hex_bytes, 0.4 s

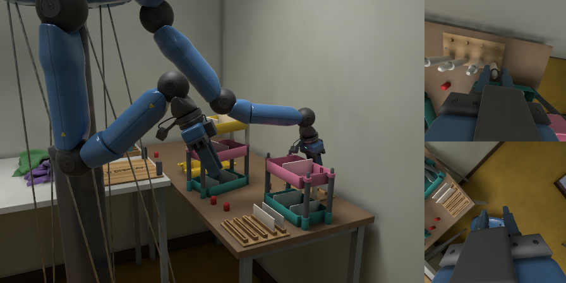R 4 312 883, 43 90 -5, -12 0 -99, 34. L 408 505 1417, 28 95 12, 40 0 -92, 26. Base. Camera 636, 0 27 96, 100 1 0

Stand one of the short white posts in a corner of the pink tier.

800800800800800800A318058047FC800800800FFE800800800
